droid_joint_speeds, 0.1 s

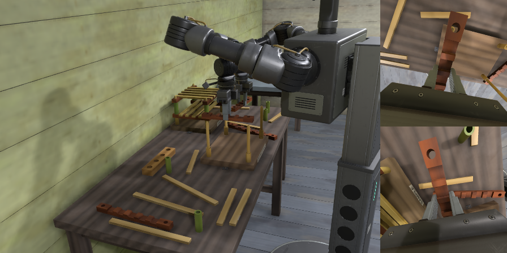R joints 97 33 -114 87 -70 7 48, 569 -301 134, 0 0 -100, -100 -9 0, 28. L joints 111 19 -107 132 -69 8 36, 386 133 229, -1 0 -100, 26 -97 0, 28. Torso joints 764. Base. Camera -342 1257 715, 59 -72 -37, -78 -62 -6

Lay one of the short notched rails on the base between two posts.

[0.00, 0.01, 0.00, 0.02, 0.00, -0.01, 0.01, 1.00, -0.02, 0.00, 0.00, 0.00, 0.01, -0.02, 0.03, 1.00, 0.000, 0.000, 0.000, 0.00]
